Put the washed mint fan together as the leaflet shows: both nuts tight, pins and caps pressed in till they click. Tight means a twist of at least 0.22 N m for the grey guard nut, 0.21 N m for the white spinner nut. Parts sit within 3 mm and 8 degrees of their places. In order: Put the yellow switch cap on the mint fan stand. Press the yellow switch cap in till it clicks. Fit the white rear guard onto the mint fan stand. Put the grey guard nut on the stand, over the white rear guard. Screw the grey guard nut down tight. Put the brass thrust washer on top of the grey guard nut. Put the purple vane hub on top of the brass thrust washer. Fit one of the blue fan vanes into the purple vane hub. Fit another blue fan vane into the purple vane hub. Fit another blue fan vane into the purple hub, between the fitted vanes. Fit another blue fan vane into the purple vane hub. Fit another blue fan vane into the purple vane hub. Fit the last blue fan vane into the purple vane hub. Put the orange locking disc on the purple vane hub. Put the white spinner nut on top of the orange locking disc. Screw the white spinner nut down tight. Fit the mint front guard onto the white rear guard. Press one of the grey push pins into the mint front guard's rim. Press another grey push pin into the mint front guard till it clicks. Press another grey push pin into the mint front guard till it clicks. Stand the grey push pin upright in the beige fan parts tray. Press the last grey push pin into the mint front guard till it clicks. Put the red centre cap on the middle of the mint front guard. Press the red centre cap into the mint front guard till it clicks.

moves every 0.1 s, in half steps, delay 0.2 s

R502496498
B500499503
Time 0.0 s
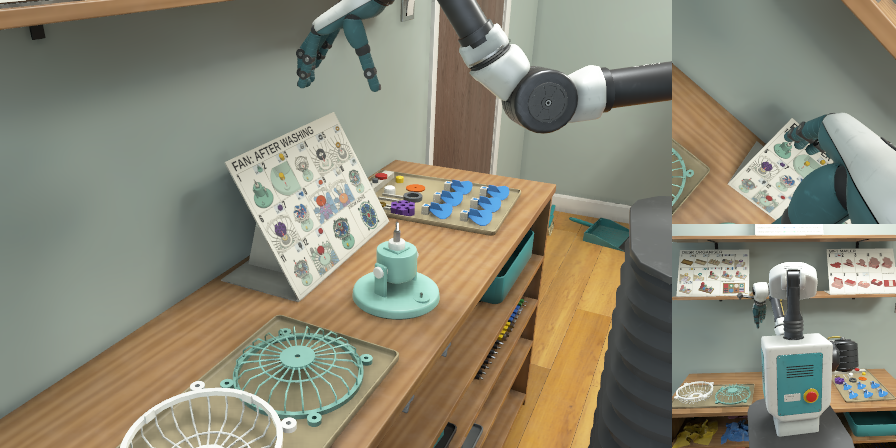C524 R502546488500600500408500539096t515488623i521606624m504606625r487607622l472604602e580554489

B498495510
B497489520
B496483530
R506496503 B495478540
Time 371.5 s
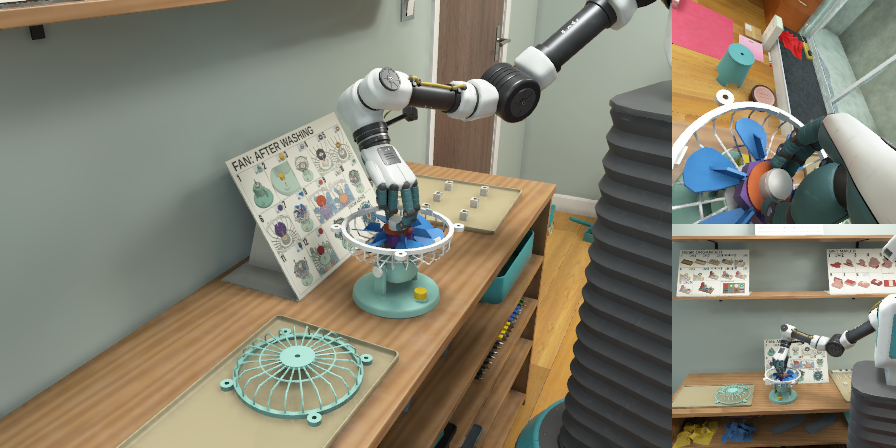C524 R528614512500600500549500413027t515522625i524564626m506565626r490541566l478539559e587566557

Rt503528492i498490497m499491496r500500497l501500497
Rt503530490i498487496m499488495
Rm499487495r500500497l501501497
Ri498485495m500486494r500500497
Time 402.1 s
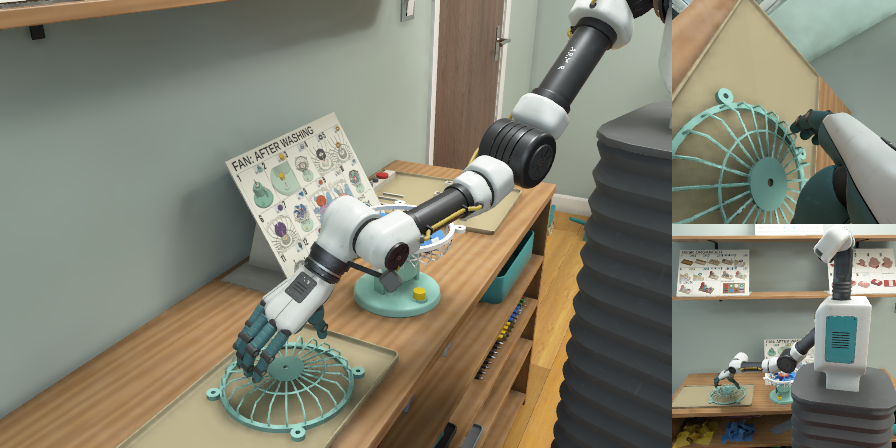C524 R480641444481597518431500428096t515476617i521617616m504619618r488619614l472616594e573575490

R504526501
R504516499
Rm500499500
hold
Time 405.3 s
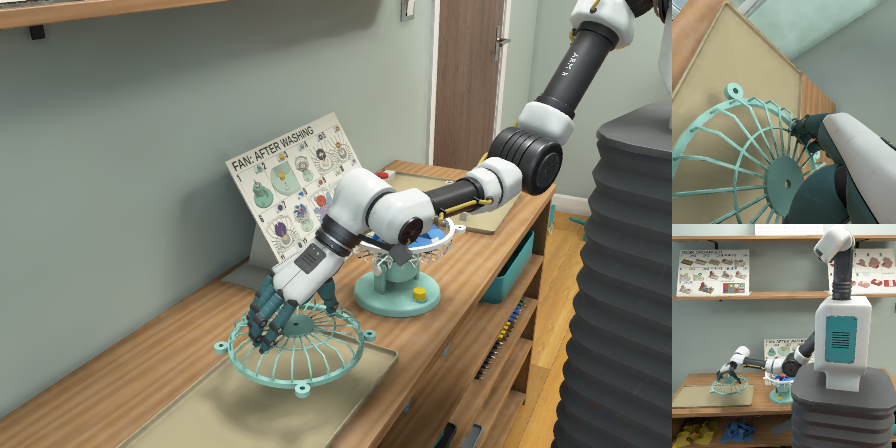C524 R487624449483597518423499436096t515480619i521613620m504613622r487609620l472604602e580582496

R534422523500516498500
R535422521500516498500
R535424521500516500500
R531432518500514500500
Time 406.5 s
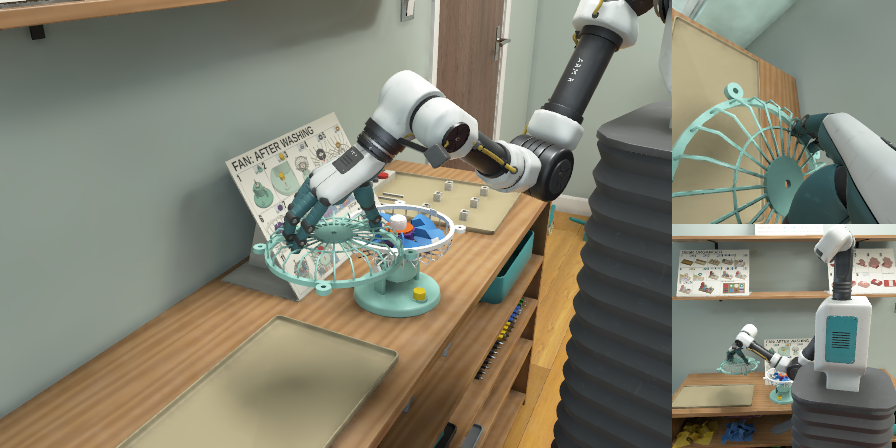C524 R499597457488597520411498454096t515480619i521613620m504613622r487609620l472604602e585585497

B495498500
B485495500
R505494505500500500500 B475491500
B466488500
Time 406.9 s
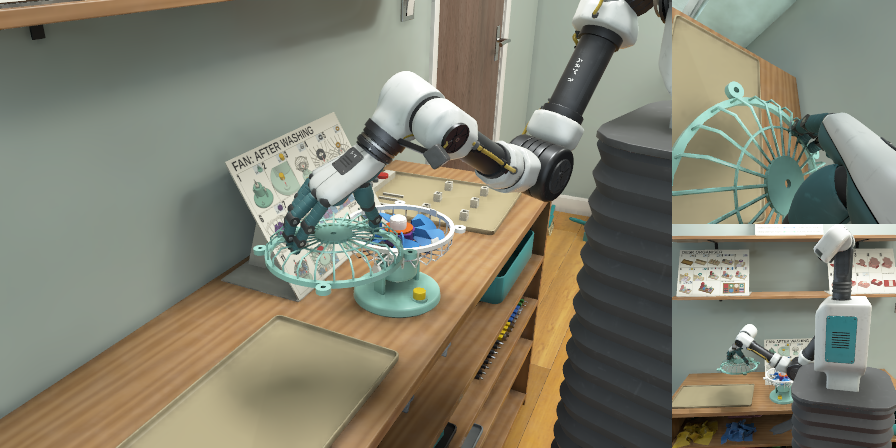C524 R500597459489597520411499454096t515481619i521614620m504613622r487609620l472604602e586585500

R507492507 B457485500
B451483500
Rt497508502r501496501 B447482499
B445481499
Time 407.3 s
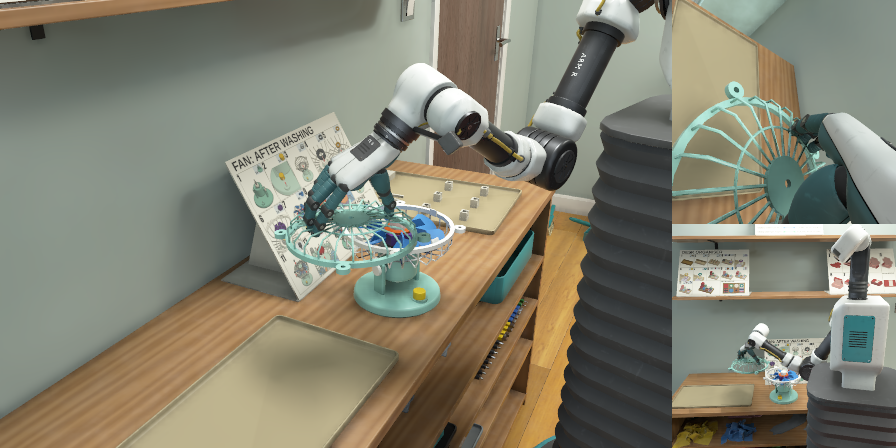C524 R510596479488597520411499454096t515481619i521614620m504613622r487609620l472604602e594586517

B446481500
B448482500
B453484500
B459486500
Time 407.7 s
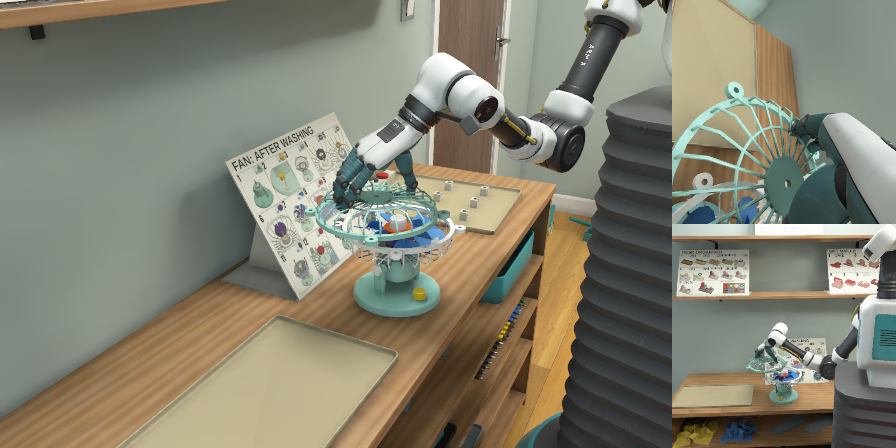C524 R520596497488597520411499454096t515480619i521613620m504613622r488609620l472604602e605585537

B468489500
B478492499
B488496500
hold
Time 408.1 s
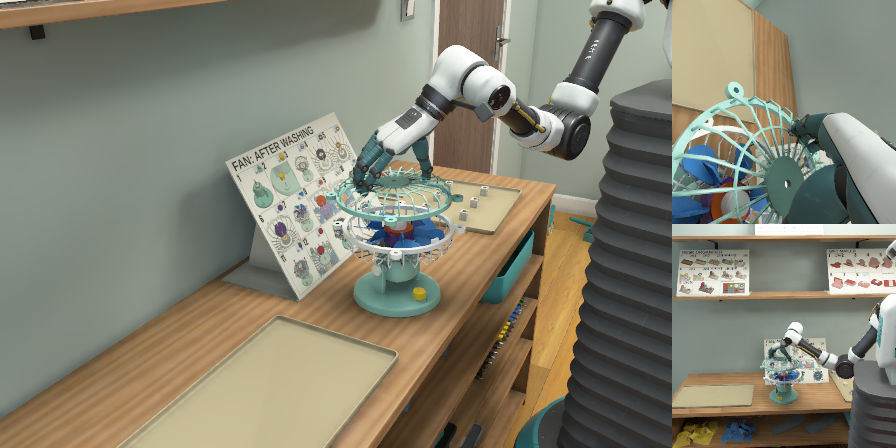C524 R527596512488597519411498454096t515480619i521613620m504613622r488609620l472604602e612585550

hold
hold
hold
hold
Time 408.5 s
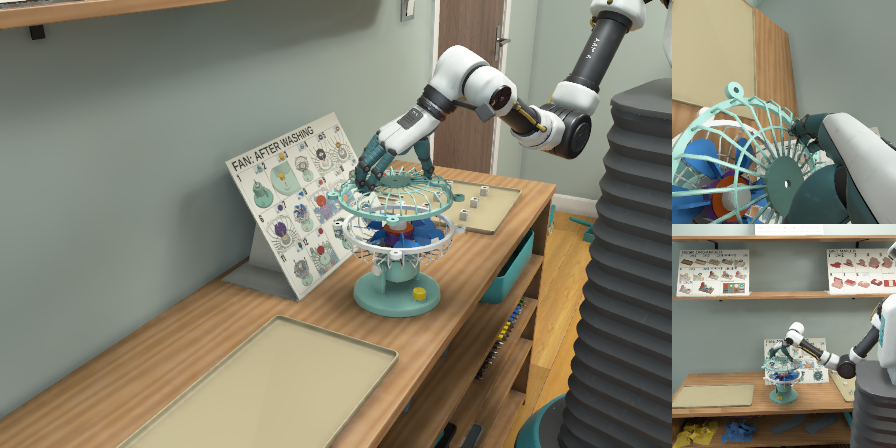C524 R527597510489597520411499454096t515480619i521613620m504613622r488609620l472604602e613585551

hold
hold
hold
R504498499
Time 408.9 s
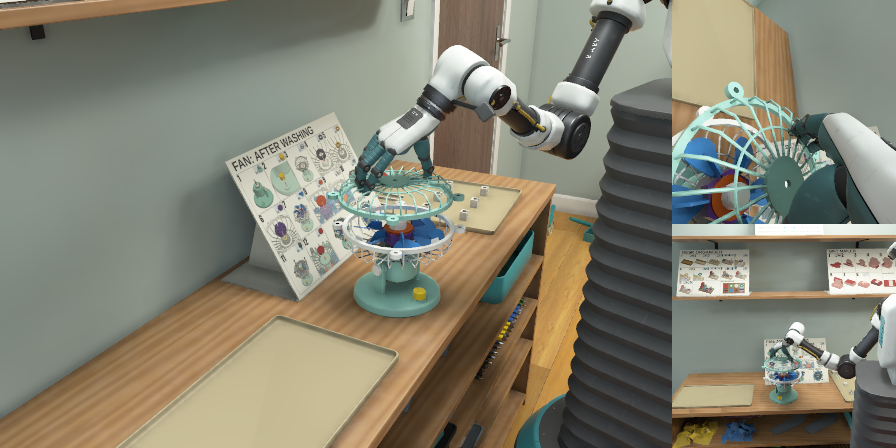C524 R527596511489597520411499454096t515480619i521613620m504613622r488609620l472604602e613585551

R509500504
R515506507502500502500
R511512506
R507516503502500500500
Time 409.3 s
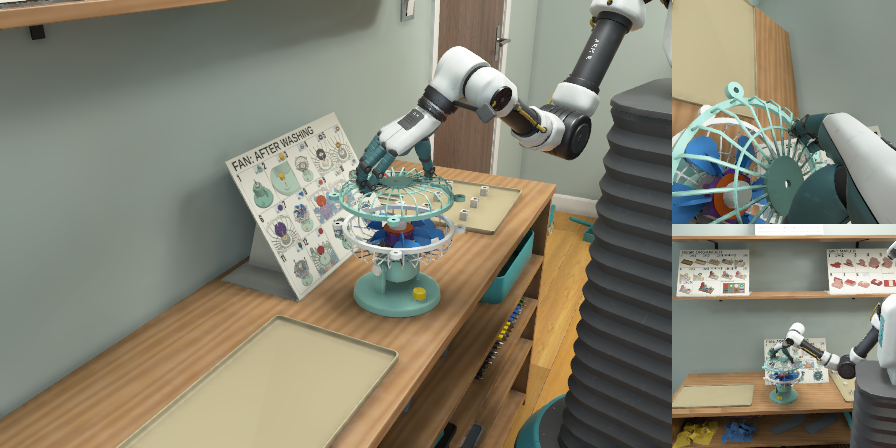C524 R528597512488597520411499454096t515480619i521613620m504613622r488609620l472604602e614586552

R504520501
R502520498
R502512498
hold
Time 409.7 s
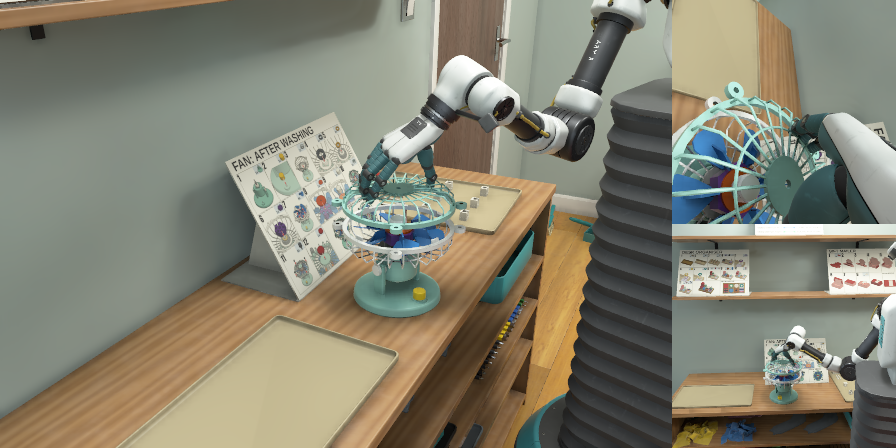C524 R529603512488597521411499454096t515480619i521613620m504613622r488609620l472604602e616587553

hold
R504496501
hold
hold
R504496501
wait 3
R502504500
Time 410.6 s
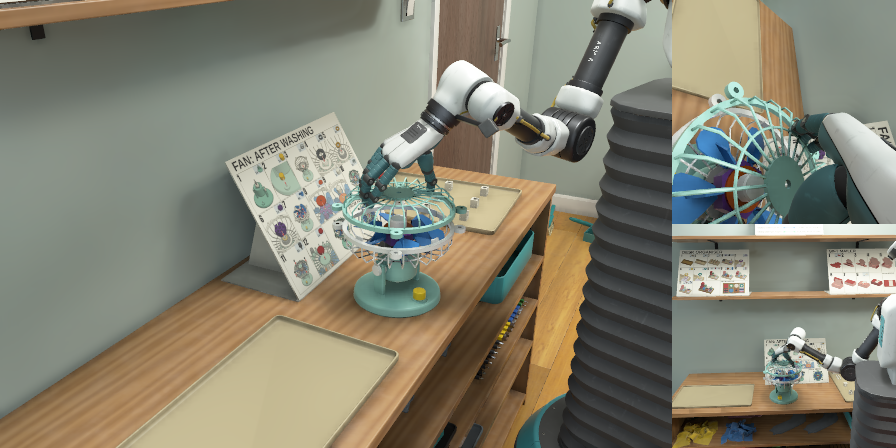C524 R529603512488597521411499454096t515480619i521613620m504613622r488609620l472604602e616588554

R502514500
R502520500t498508501m501492501r501495502
R502518498
R504514499
R504510501t498508502r500494502
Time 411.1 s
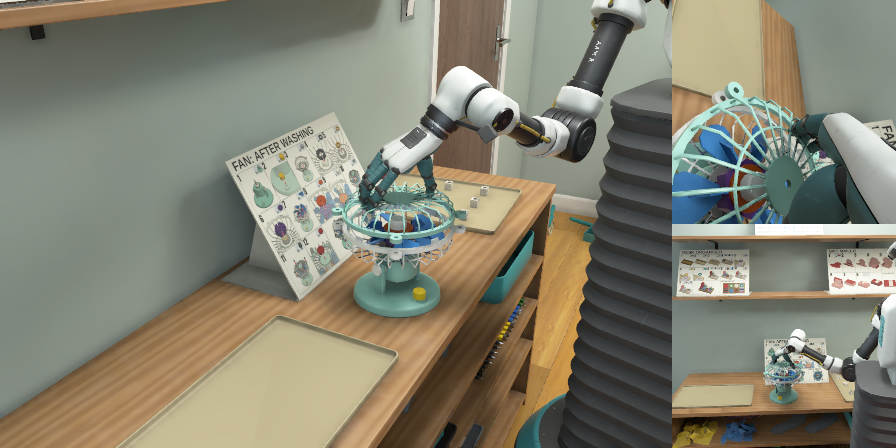C524 R529606512488597521411499454096t515480619i521613620m504613622r488609621l472604602e617588554

R502506500
R502504500
R502504498
R504504501
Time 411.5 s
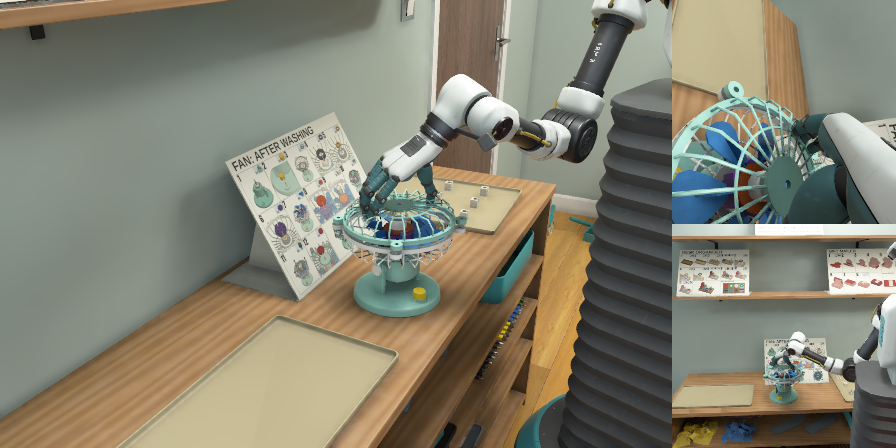C524 R529609512488597521411499454096t515480618i521613621m504612622r487608621l472604602e618589555

hold
R504498501
hold
hold
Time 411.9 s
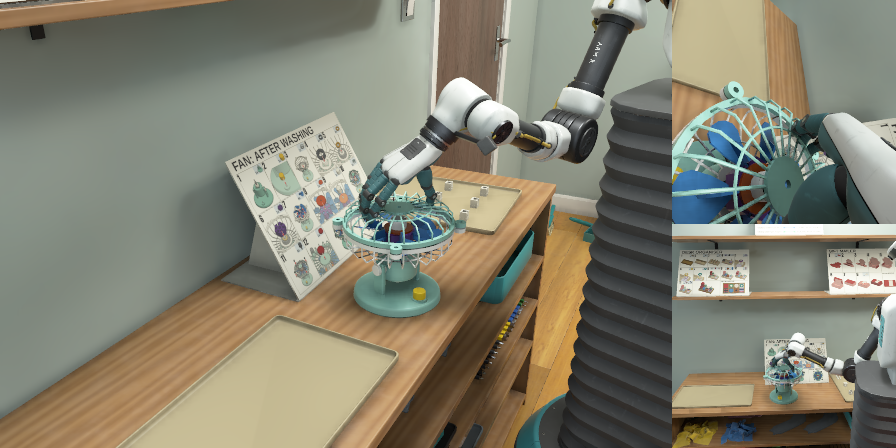C524 R529610512488597521411498454096t515480618i521613620m504612622r487608621l472604602e618589555

Rt497504502i500494502m500497501r501497501
R504498501t500499500i500499500m500499500r500499500
Rt499498499i500502499m500502499r500502499l500502499
Rt500496497i500504497m500504497r500504498l500505497
Rt501492495i500511492m500507494r500515489l500511492
Rt502488491i500513490m500513490r500513490l499513489
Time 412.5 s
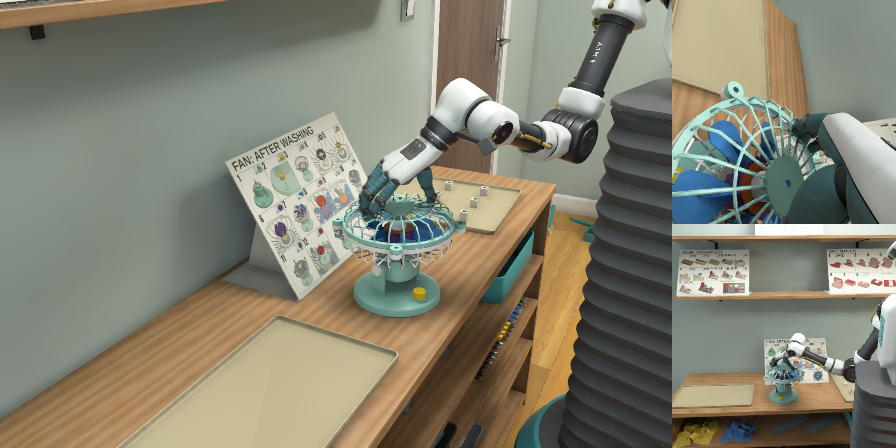C524 R529610512488597521411499454096t515478618i521615619m504614621r487610620l471606601e619589555

Rt497491491i500511490m500511491r500508494l499510491
Rt498496495i500503497m500505497r500505497l499506494
R502498498t499502501i500498501r500503498
Rt501502502i500497503m500499501
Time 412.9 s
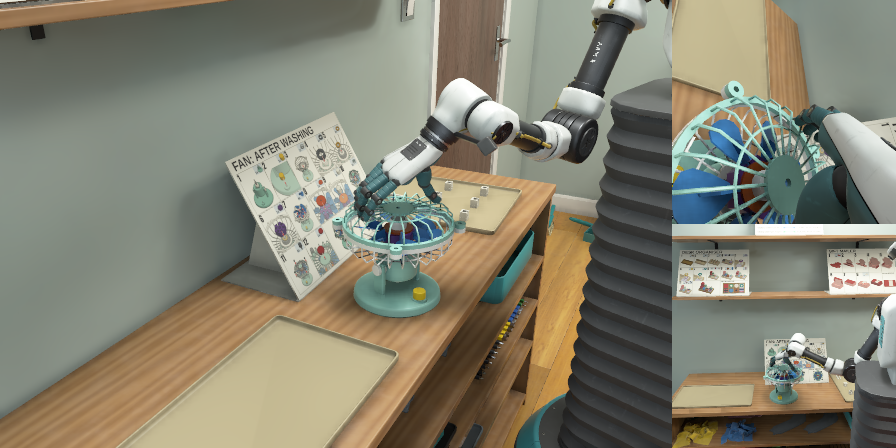C524 R529610512488597521411499454096t514466608i521628608m504627611r487623611l471619590e618589555

R502500498t501502502m500499501
hold
R502498500
hold
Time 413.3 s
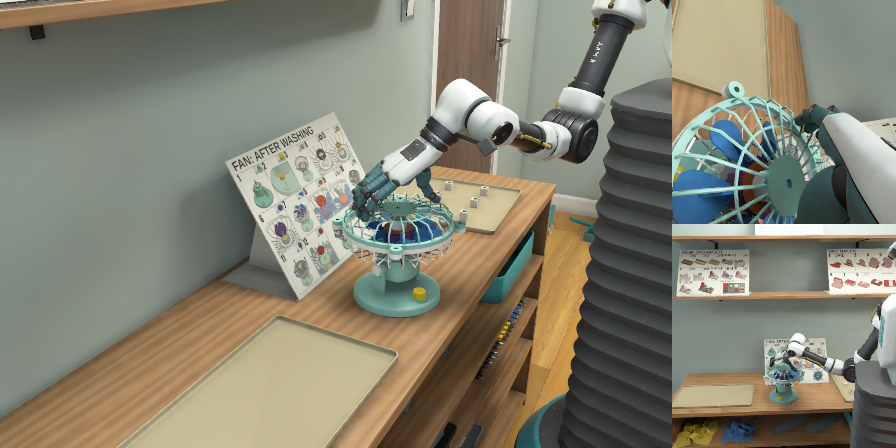C524 R529611512488597521411499454096t515468611i521625611m504626613r487626609l470621588e618589555

R502496500
R502490500
R502486498
R502484498
R504482499
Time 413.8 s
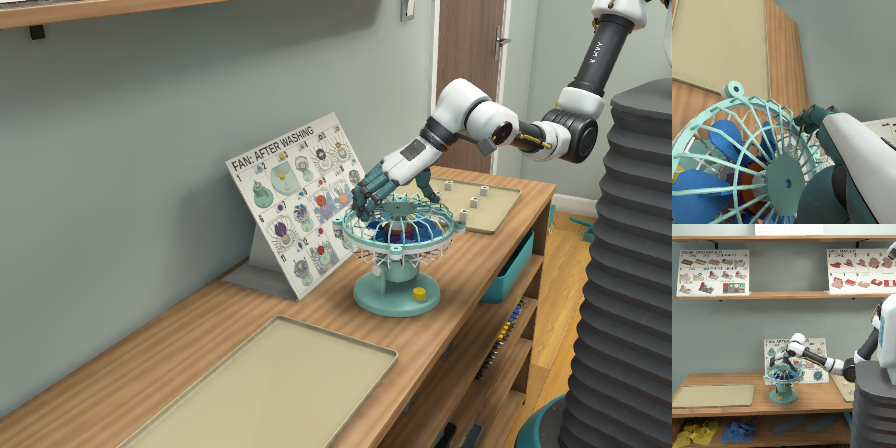C524 R529610512488597521411499454096t515468611i521625611m504626613r487626609l470621588e618589555

R504476501
R504470501
R502468500
R502474500
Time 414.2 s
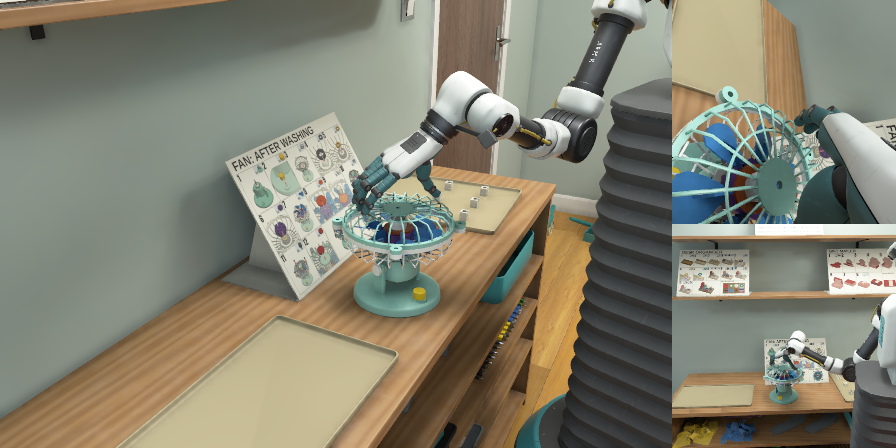C524 R529606512488597521411499454096t515468611i521625611m504626613r487626609l470621588e617588554

hold
hold
R502496498
hold
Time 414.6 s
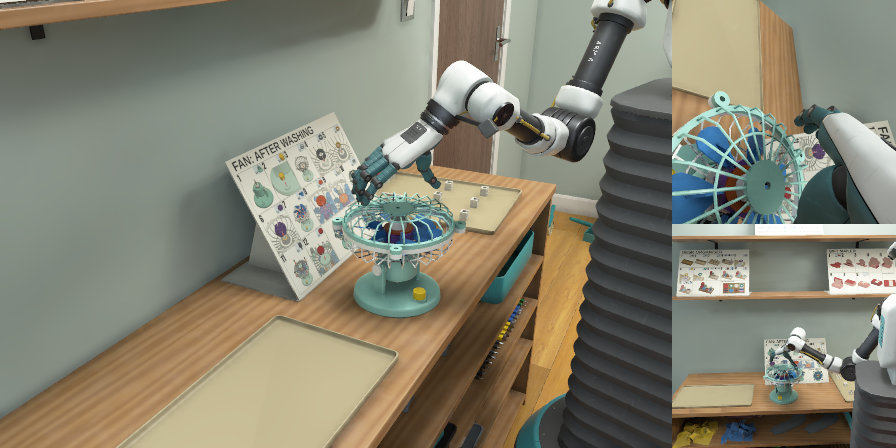C524 R529603512488597521411499454096t515468611i521625611m504626613r487626609l470621588e616588554

Rt500500501i499499501m500499500
Rt500504504i498495505m499485504r500491504l501499501
Rt502510508i496488509m500444497r500455507l502479514
Rt501515509i495484510m501429477r502423483l505443514
Rt501515508i496486508m502444462r503432459l508425484
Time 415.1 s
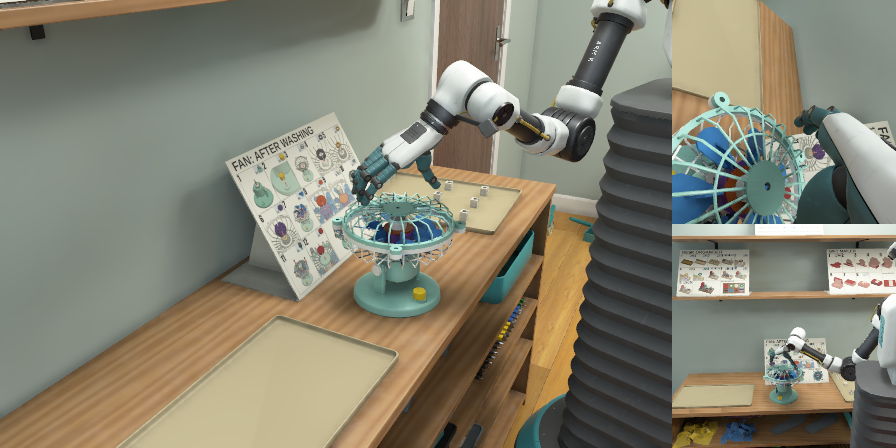C524 R529603512488597521411499454096t515473615i519620616m504600617r487608615l471615594e616588553

Rt501509505r506466454l507446457
Rt500504502r502493478l506478463
Rt499501500m501498493r500499491l501498482
Rm501499495r500500496l501500494
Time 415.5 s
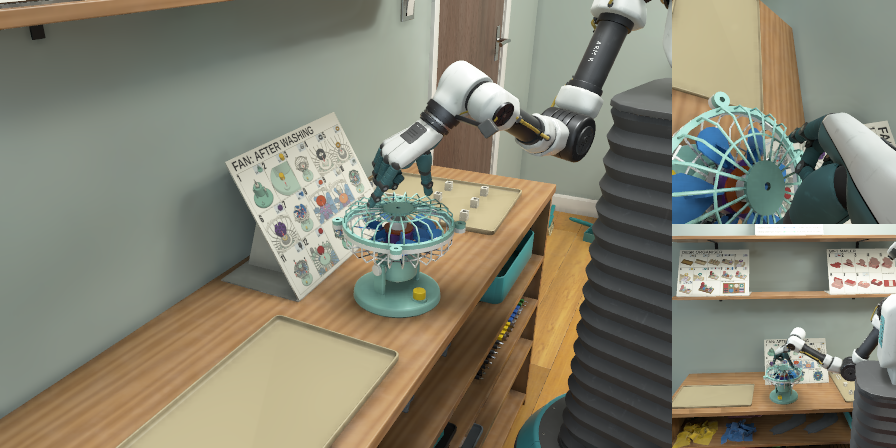C524 R529603512488597521411499454073t517487623i515605624m505545580r490541572l478539570e616588554

hold
Rt499500500
hold
hold
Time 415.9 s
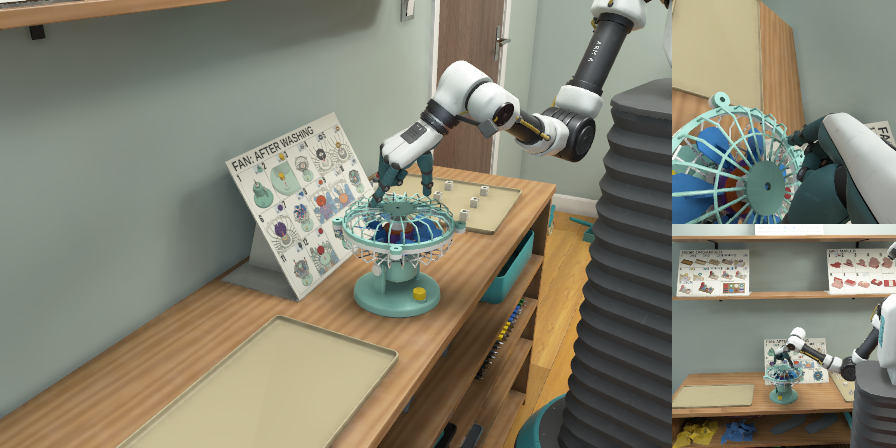C524 R529603512488597521411499454071t515487623i515604624m507544575r490540566l479539560e616588554

R505490525498512500500t500518502i500488501
R508484554496524499500
R512480586494536499500t500514500i500488500
R513478602493544497500t500510500i500489500
R513482604493546497500t500513500i500488500
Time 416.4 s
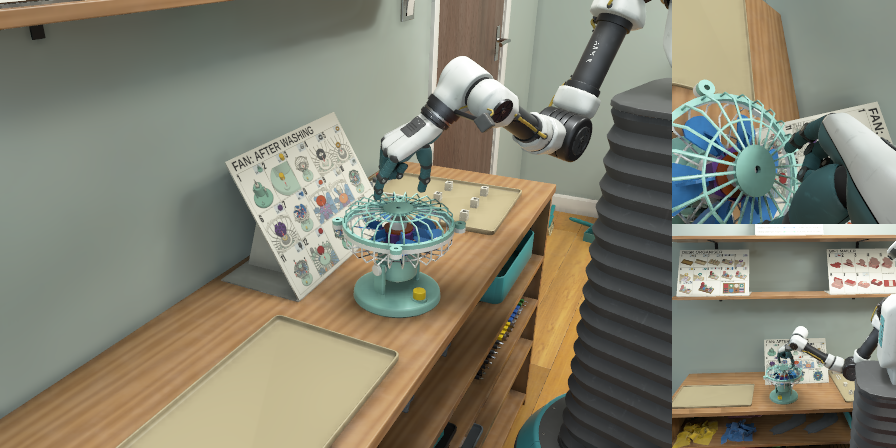C524 R530601522492598520405498468048t515505625i515591625m507544575r490540566l479539560e616589561

R509490600494544499500t500514500i500488500
R506506605496546499500t500511500i500488500
R504522615496550499500t500509500i500489500
R501538622496554499500t500502499i500495499m500500499
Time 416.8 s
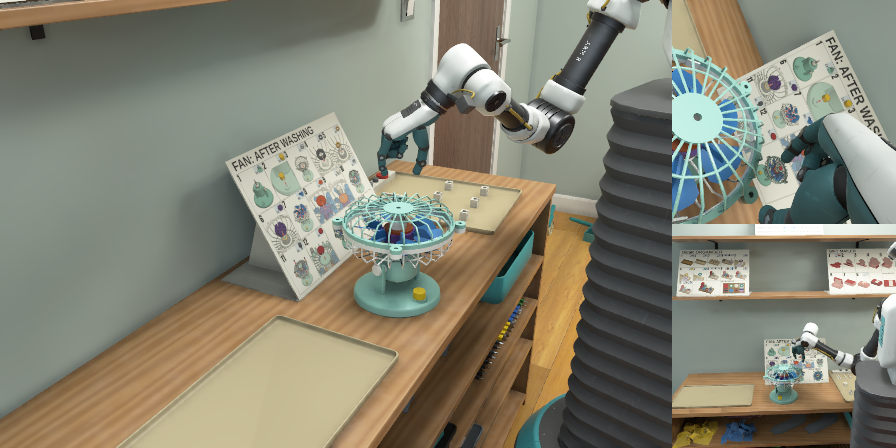C524 R532601547500599516400499505023t515521625i515573626m507544575r490540566l479539560e613588581

R501546624496554501500t501517496i502482495m500500497r500500498l500500498
R499550622496552501500t500504499i500495499m499500500r499500500l500500499
R497552620498550502500t501513497i502487497m500500498r500500498l500501498
R496552617498550502500t500493502i499508503m500500501r500500501l500500501
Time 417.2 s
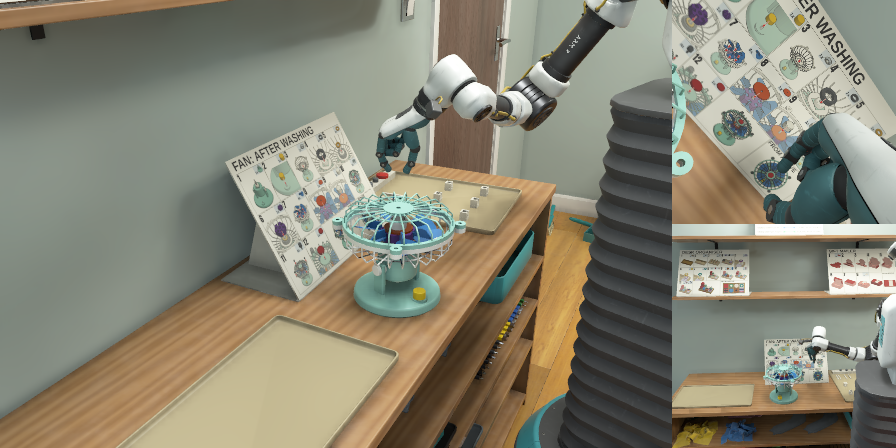C524 R532610570504599512407499538005t516532622i516560623m506544573r490540565l479539559e612580608

R496552615498548502500m500500501
R495552619498546502500t499492502
R495550621497544504500i499503500
R495546621497538504500
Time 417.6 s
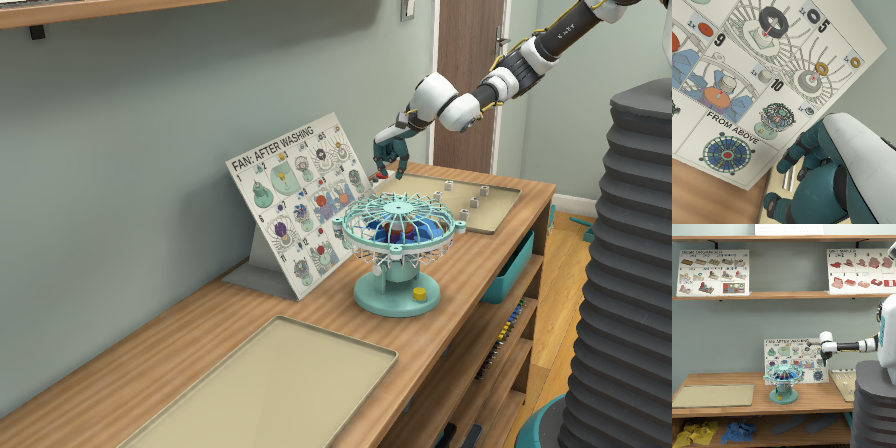C524 R532623598507599508428499570015t515526624i515568626m506544574r490540566l479539559e610565626

R493540623497532504500
R491532622497522504500
R490526624497514506500
R488520626497506506500
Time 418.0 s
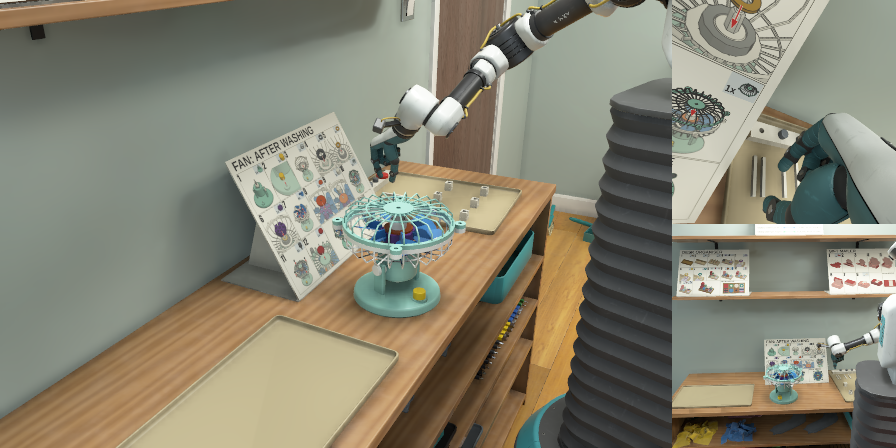C524 R530631621506600504443500582016t515525624i515568625m506544574r490540566l479539559e607549636

R488514626497500506500
R488510616497498506500
R491508600497500506500
R496506577497500506500
